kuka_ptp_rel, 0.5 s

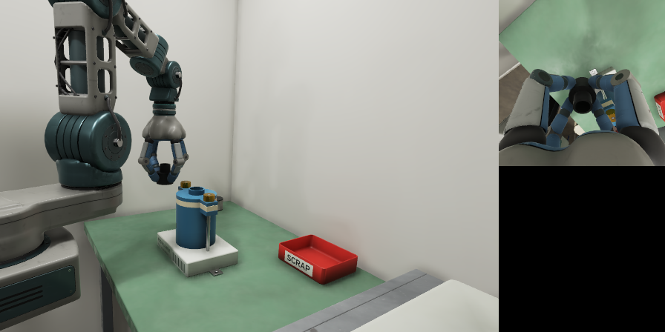R joints -4 -20 -8 130 1 58 114, 466 114 173, 0 -1 -100, -2 -100 1, 37, tips 0 -27 155, 28 0 156, 0 29 157, -28 0 156. Torso joints 580. Base. Camera -60 -621 375, 75 63 -19, 65 -76 5

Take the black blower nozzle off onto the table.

PTP_REL {A1 -5.44, A2 2.74, A3 21.65, A4 4.85, A5 0.20, A6 -26.29, A7 9.14}
GRIP(22.4)
SET_middle({middle_x 0.0, middle_y -0.8, middle_z -0.9})
